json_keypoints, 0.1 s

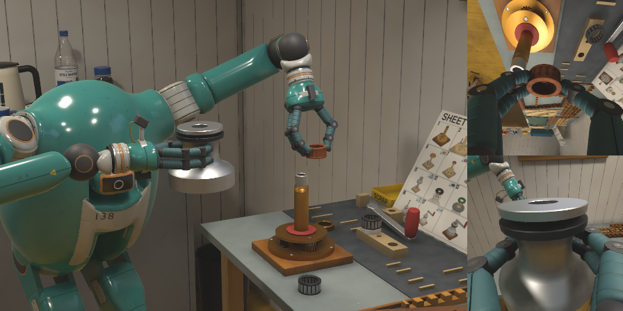R 480 -22 282, 38 93 -1, 93 -38 1, 64, tips 0 -41 145, 12 40 146, -12 40 146. L 530 274 243, 43 -14 -89, 32 95 0, 38, tips 0 28 144, 12 -27 146, -12 -27 146. Base. Camera 1582 -924 659, -72 65 -26, 67 74 -2
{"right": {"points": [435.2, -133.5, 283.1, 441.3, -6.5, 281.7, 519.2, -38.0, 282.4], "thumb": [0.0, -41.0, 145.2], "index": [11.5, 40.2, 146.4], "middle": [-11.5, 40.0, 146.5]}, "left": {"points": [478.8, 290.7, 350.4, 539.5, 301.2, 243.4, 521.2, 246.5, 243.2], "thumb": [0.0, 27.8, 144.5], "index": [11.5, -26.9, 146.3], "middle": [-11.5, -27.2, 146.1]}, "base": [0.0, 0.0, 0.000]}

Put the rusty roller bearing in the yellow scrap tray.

{"right": {"points": [434.6, -133.6, 285.2, 447.5, -9.4, 284.1, 511.9, -35.5, 284.7], "thumb": [0.0, -5.5, 135.4], "index": [11.5, 11.4, 140.4], "middle": [-11.5, 11.2, 140.5]}, "left": {"points": [471.5, 338.5, 336.7, 529.1, 343.7, 229.4, 516.2, 302.7, 229.1], "thumb": [0.0, -3.8, 130.7], "index": [11.5, -2.5, 137.4], "middle": [-11.5, -2.1, 137.1]}, "base": [-0.2, 0.0, 0.000]}
